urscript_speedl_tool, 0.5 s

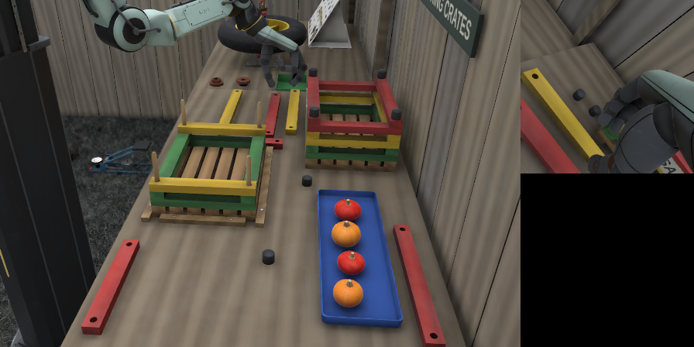R 64 525 1396, 5 99 -15, 99 -3 17, 43, tips 20 26 148, 31 87 150, 8 88 150, -14 48 80. Base. Camera 1483, 0 52 86, 100 0 0

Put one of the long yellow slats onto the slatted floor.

speedl(in_tool([0.055, 0.076, 0.009, 0.14, -0.05, 0.46]), a=5)
rq_move(157)
set_thumb([0.000, 0.000, 0.000])
set_index([0.000, 0.000, 0.000])
set_middle([0.000, 0.000, 0.000])
set_ring([0.000, 0.000, 0.000])
set_base([0.000, 0.000, 0.000])
